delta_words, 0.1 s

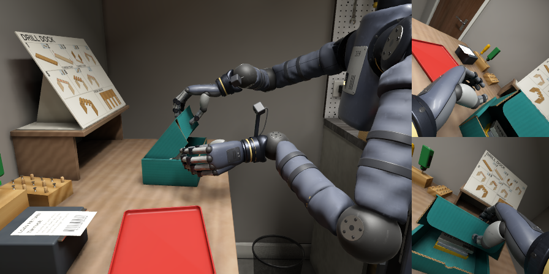R -64 190 910, -46 89 -5, -88 -45 11, 34, tips 15 23 124, 21 71 126, 4 72 126, -12 72 122, -27 70 109. L -45 241 727, -87 16 47, 48 2 88, 17, tips 15 -31 125, 21 -62 125, 4 -63 125, -12 -64 122, -26 -65 109. Base. Camera 339, 0 27 96, 100 0 0

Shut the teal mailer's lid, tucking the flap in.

R right 8 down 14 near 1 tipaway 1 tipleft 6 close 1t500500500i500500499m500499499r500500500l500499500 L left 10 up 2 near 25 tipnear 8 cw 3 open 1t500500500i500498500m499499500r500501500l498499500
